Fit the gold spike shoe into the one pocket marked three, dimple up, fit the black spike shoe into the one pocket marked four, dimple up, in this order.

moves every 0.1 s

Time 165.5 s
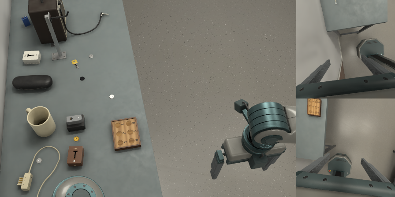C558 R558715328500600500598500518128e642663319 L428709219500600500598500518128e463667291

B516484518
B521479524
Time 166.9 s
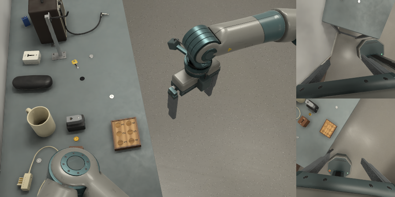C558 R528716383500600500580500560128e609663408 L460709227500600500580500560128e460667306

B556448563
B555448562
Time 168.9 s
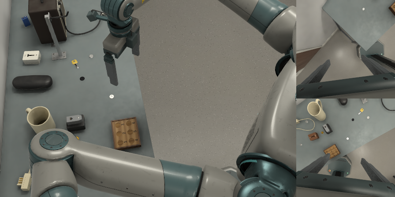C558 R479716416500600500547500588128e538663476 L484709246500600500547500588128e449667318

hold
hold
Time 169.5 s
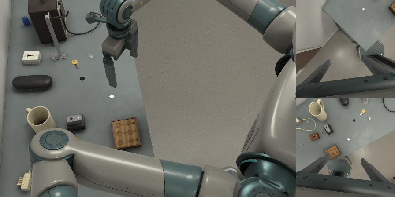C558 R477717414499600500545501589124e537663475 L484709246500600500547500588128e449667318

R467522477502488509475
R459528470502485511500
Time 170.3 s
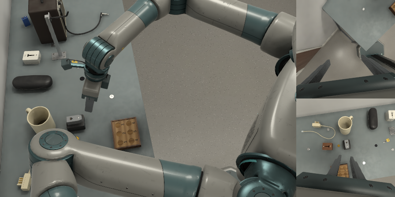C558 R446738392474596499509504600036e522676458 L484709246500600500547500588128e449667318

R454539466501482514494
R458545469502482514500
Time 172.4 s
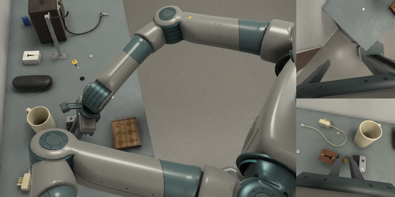C558 R429769380455589492481500598030e518697446 L484709246500600500547500588128e449667318

R501500501
R501502502
R501504502
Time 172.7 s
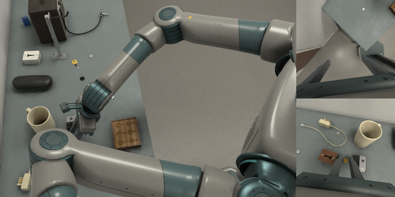C558 R429770380455589492481500598030e518697446 L484709246500600500547500588128e449667318

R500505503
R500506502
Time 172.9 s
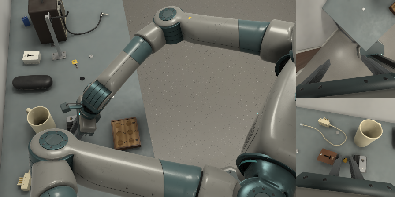C558 R429771380455589492481500598030e518698446 L484709246500600500547500588128e449667318

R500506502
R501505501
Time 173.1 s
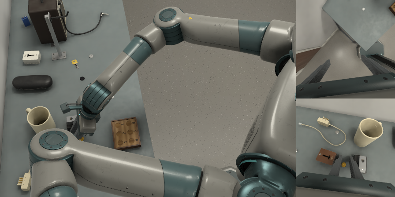C558 R429772381455589492481500598030e518699446 L484709246500600500547500588128e449667318

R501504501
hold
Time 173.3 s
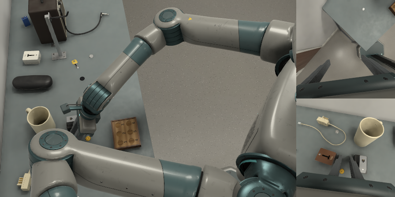C558 R429773381455589492481500598030e518699446 L484709246500600500547500588128e449667318

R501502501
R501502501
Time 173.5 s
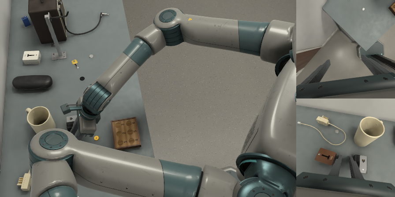C558 R429773381455589492481500598030e518699446 L484709246500600500547500588128e449667318

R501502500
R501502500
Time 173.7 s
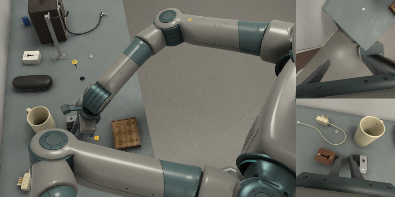C558 R429774381455589492481500598030e518700446 L484709246500600500547500588128e449667318

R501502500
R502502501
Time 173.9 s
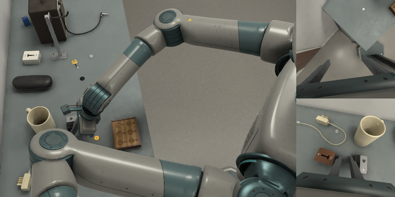C558 R429774381455589492481500598030e518700446 L484709246500600500547500588128e449667318

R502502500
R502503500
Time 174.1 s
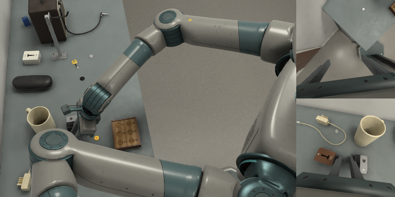C558 R429774381455589492481500598030e518700446 L484709246500600500547500588128e449667318

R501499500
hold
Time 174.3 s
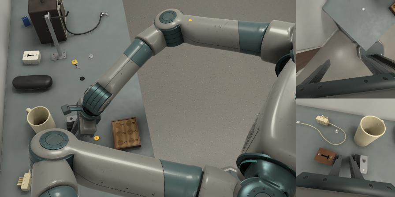C558 R429774381455589492481500598030e518700446 L484709246500600500547500588128e449667318

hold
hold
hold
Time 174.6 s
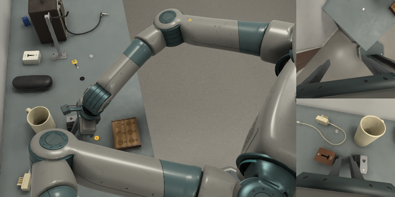C558 R429774381455589492481500598030e518700446 L484709246500600500547500588128e449667318

hold
R504495501
R508491501
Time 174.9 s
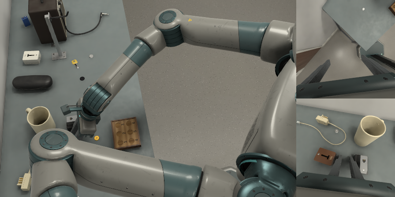C558 R429774381455589492481500598030e518700446 L484709246500600500547500588128e449667318

R520489501
R533490501
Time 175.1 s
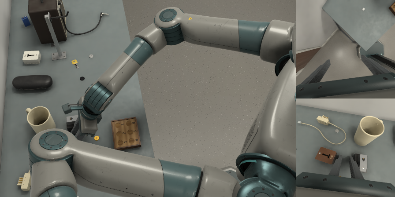C558 R431773381455589492481500598030e519699447 L484709246500600500547500588128e449667318

R543493502
R545496502
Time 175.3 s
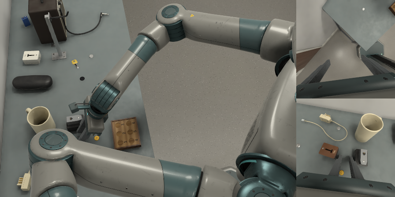C558 R437771381455589492481500598030e521699452 L484709246500600500547500588128e449667318

R537498502
R527500501
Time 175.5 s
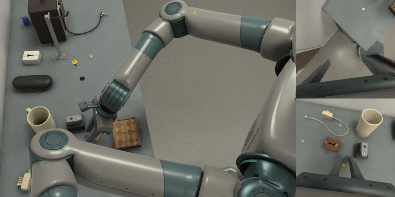C558 R444771381455589492481500598030e524699455 L484709246500600500547500588128e449667318

R515500501
R508500500
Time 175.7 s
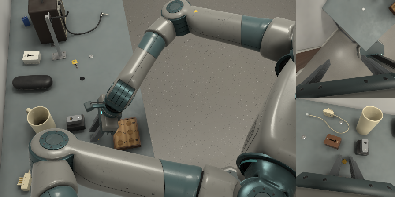C558 R447771382455589492481500598030e525699457 L484709246500600500547500588128e449667318

hold
R502499500
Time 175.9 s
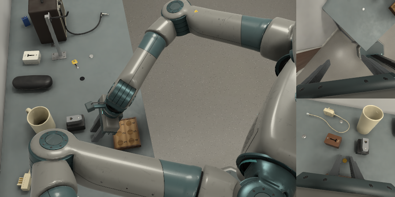C558 R448771381455589492481500598030e525699457 L484709246500600500547500588128e449667318

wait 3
R501500500
R501502500
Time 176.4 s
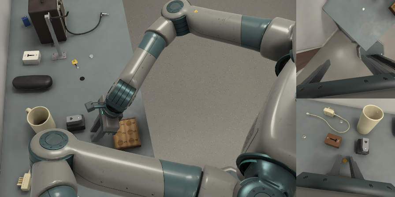C558 R448771381455589492481500598030e525699457 L484709246500600500547500588128e449667318

R501504500
R502505500
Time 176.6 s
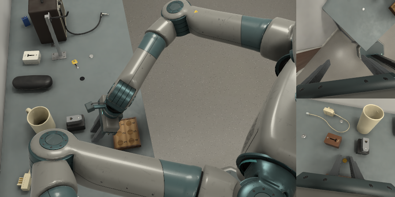C558 R447772381455589492481500598030e525699457 L484709246500600500547500588128e449667318

R502504500
R502503500
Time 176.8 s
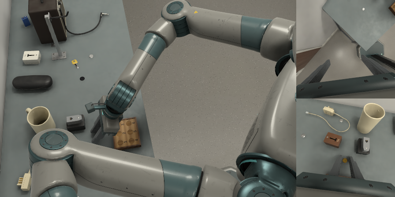C558 R448773381455589492481500598030e525700457 L484709246500600500547500588128e449667318

R501503500
hold
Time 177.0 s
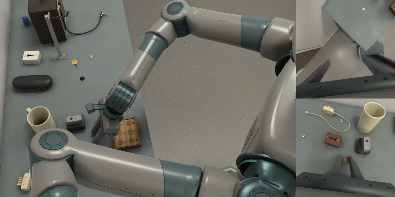C558 R448774381455589492481500598030e525700456 L484709246500600500547500588128e449667318

R501502500
R501502501
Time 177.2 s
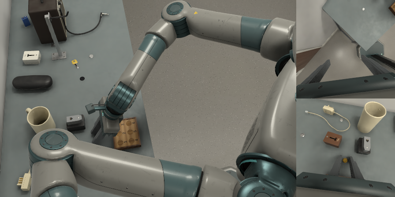C558 R448774381455589492481500598030e525701456 L484709246500600500547500588128e449667318

R501502501
R501502501
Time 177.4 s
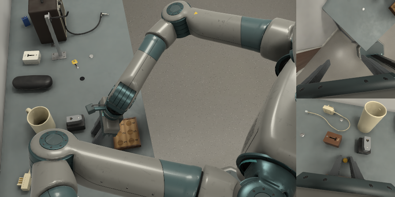C558 R448774381455589492481500598030e525701456 L484709246500600500547500588128e449667318

R501499500
hold
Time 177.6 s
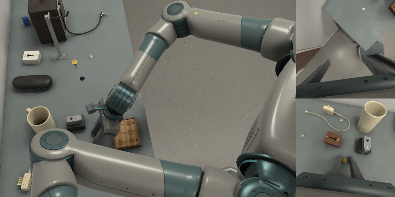C558 R448774381455589491481500598030e525701456 L484709246500600500547500588128e449667318

hold
hold
hold
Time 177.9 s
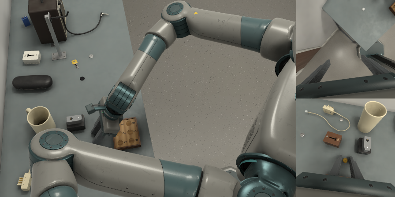C558 R448774381455589492481500598030e525701456 L484709246500600500547500588128e449667318

hold
R500499501
R499499501500500500494
hold
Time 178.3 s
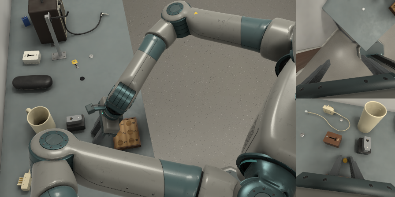C558 R447774381455589492481500598029e525701456 L484709246500600500547500588128e449667318

hold
hold
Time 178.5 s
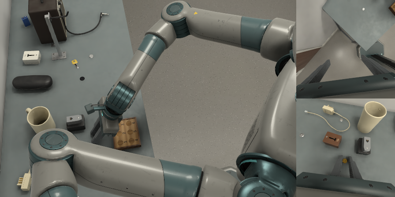C558 R447774381456589492481500598024e525701456 L484709246500600500547500588128e449667318

R501499500500500500492
hold
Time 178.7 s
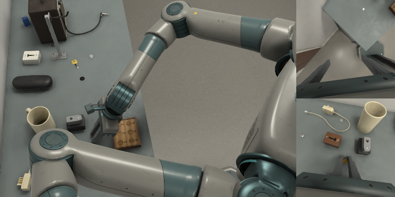C558 R447774381456589492481500598019e525701456 L484709246500600500547500588128e449667318

hold
hold
R502493501
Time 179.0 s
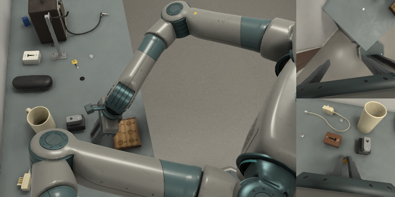C558 R447774381456589492481500598019e525701456 L484709246500600500547500588128e449667318

R503486502500500498500
R510476505502500493500
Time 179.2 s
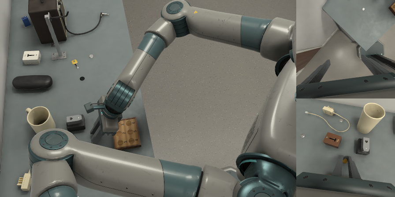C558 R447772382457590492481500598019e525700456 L484709246500600500547500588128e449667318

R518470509503500487500
R531471515505501482500
